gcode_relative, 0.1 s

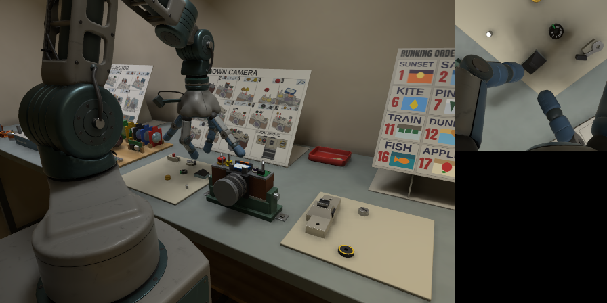R 455 178 84, -1 0 -100, 100 3 -1, 30, tips 0 -24 158, 124 0 138, 0 25 158, -124 0 138. Base. Camera -90 -313 350, 75 56 -35, 59 -81 -3

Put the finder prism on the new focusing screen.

G91 G1 X0.2 Y0.4 Z-5.5 A0.0 B0.0 C0.0 S30.7
